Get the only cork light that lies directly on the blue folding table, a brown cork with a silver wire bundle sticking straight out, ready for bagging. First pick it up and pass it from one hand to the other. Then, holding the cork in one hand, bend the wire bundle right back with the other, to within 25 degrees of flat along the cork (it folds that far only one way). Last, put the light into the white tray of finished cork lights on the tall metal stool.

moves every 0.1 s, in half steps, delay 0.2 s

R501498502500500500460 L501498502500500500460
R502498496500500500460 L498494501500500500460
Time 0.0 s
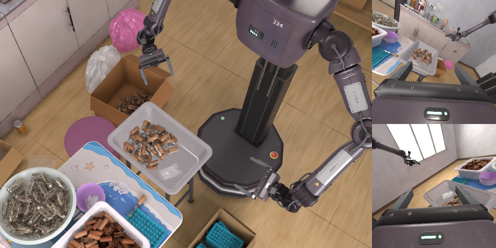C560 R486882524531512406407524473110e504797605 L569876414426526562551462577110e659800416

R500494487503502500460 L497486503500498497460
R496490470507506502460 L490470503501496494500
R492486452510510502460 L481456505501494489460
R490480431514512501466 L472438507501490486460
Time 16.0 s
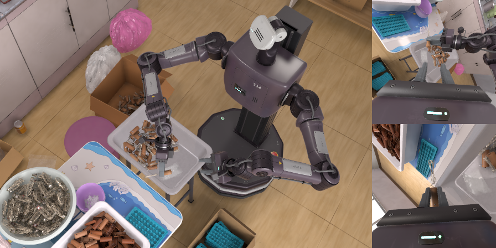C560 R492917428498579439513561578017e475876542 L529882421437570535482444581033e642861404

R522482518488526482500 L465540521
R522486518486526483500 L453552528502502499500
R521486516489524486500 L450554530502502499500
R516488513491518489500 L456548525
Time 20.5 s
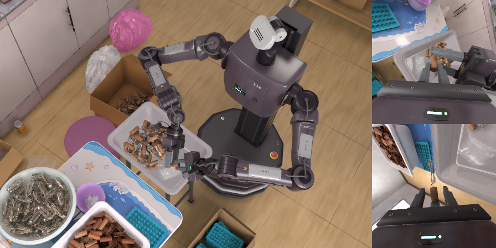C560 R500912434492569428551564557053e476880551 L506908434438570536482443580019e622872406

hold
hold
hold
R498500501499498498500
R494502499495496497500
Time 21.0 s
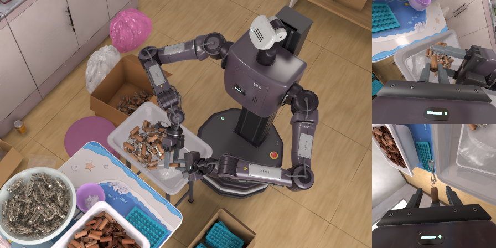C560 R500912434492569428551564557060e476880551 L506908434438570536482443580019e622872406

R487506500491490492500
R479508499487484487500
R472508500485480484500
R469508500482478481500
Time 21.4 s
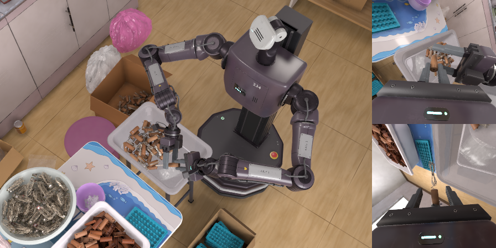C560 R499913434498567426551565557060e476880555 L506908434438570536482443580019e622872406

R465504495485480484500
R464498491488486489500
R465484482492492494500
R465474477
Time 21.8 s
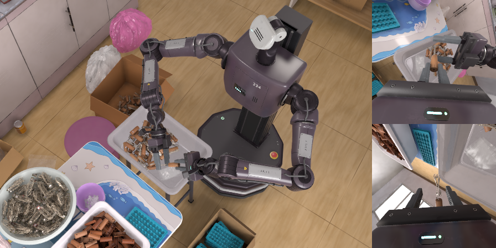C560 R491915433517557420551565557060e477881563 L506908434438570536482443580019e622872406

R476462471
R493458469
R510454471
R524456475
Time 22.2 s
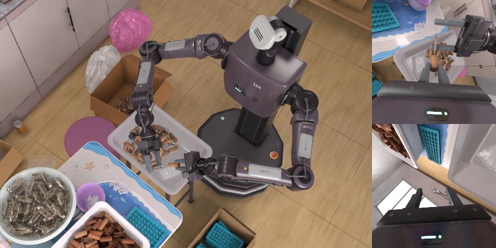C560 R484910428522554419551565557060e477880559 L506908434438570536482443580019e622872406

R537464485
R546474493
R541486500
R534494503
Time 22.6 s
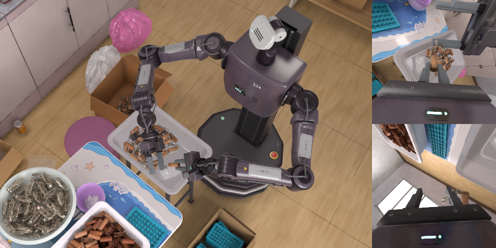C560 R489901422522554419551565557060e476879552 L506908434438570536482443580019e622872406

R525500505
R516500507
R506494513
R495486519
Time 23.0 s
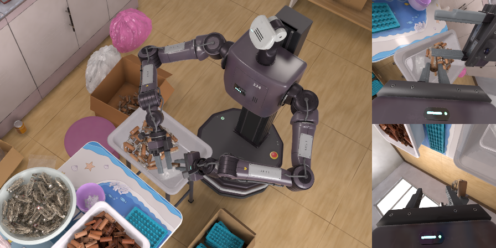C560 R496900423522554419551565557060e476879552 L506908434438570536482443580019e622872406

R489480534
R485478554
R487486567
R490494567
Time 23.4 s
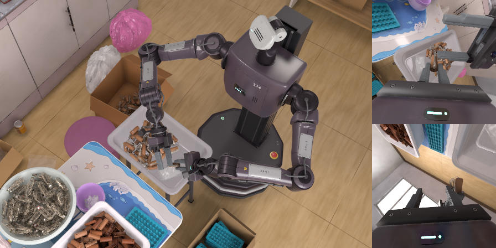C560 R495897427522554419551565556060e476878556 L506908434438570536482443580019e622872406

R493498552
R498500533
R501500514
hold
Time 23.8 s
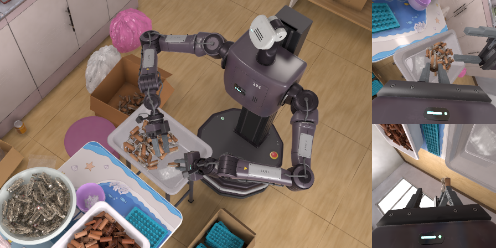C560 R491896442522554419551565556060e477873572 L506908435438570536482443580019e622872406

hold
hold
hold
R494498508 L504502507497502500500
R483498517 L506510513493504498500
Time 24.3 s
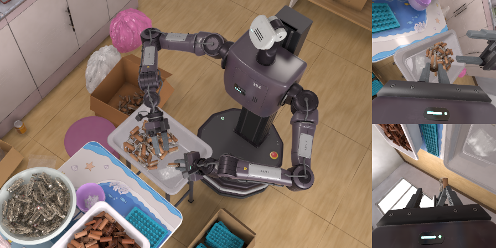C560 R491896442522554419551565557060e477873572 L506908434438570536482443580019e622872406

R470498530 L508520522489504493500
R462498536 L511530532485506491500
R467498532 L514540545478510489500
R478498521 L516548554473512486500
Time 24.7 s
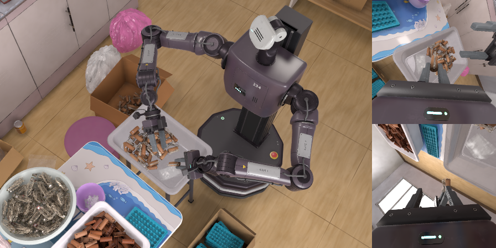C560 R487896446522554419551565557060e478871576 L507911437441573534483447583019e621871407

R492498509 L518550557472512484500
R500498503 L518552557472512484500
L520552559472514484500
L517552559472514484500e432478524
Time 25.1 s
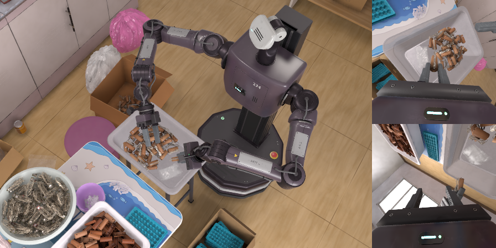C560 R482895451522554419551565557060e479869581 L509921448452584524485465592019e612871408

L515556553474512487500e435474527
L511560542478510489500e444492530
L505566525487506493500e463516525
L499568511e483528517
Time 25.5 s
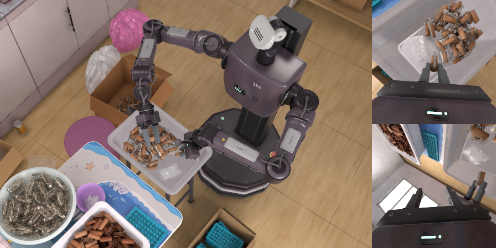C560 R482895451522554419551565557060e479868581 L512935462465593508493488599019e596867415

L497558503
R503498500 L498544501
L498530501
L498520501
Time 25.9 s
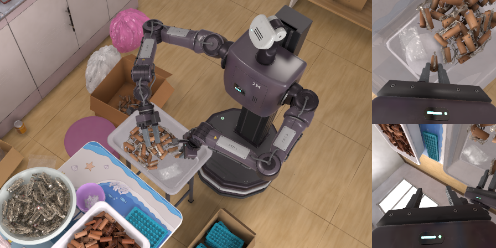C560 R482895450522554419551565557060e479869581 L512947464467594505494492600019e594871417

L500508500
hold
hold
hold
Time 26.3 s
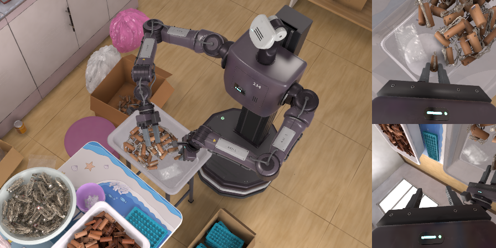C560 R482895451522554419551565557060e479869581 L511952464466594505494492600019e594874418

L503504500502500499517
hold
hold
hold
hold
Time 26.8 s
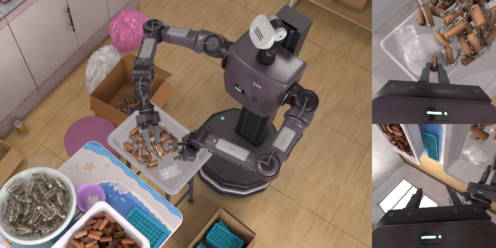C560 R482896451522554419551565557060e479869581 L511952464466594506494492600019e594874418

hold
hold
L504490499
L504480499
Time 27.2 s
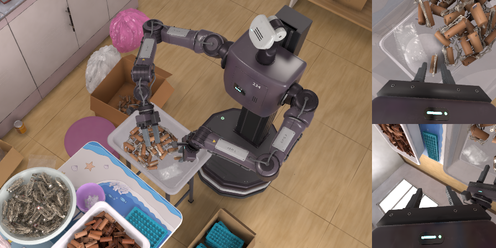C560 R482896451522554419551565557060e479869581 L511953464467594506494492600036e594874418

L507466499500498500500
L512452498
L516438497
L517430496e502454490
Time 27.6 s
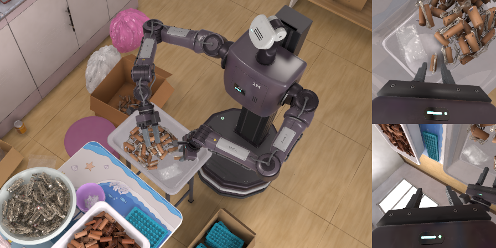C560 R482896451522554419551565557060e479869581 L512947464467594506494492599036e594871416

L517434496e502442490
L517442499e504440492
Re498504494 L514460499e503452495
L509476498e500468497
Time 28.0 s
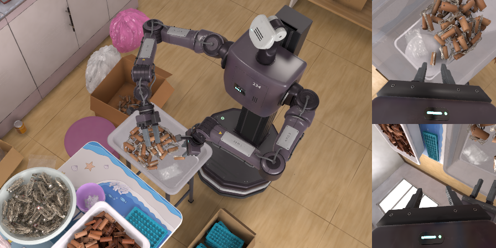C560 R482895451522554419551565557060e479868581 L516933463467594505494492599036e596859414

L504488499
hold
hold
hold
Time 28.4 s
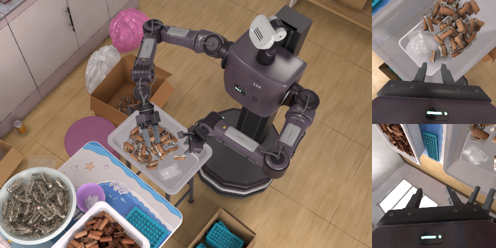C560 R482895451522554419551565557060e479869581 L517929463467594506494492599036e597855413

hold
hold
hold
hold
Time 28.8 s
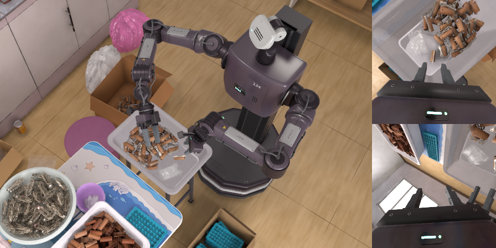C560 R482896451522554419551565557060e479869581 L517929463467594506494492599036e597855413

hold
hold
hold
hold
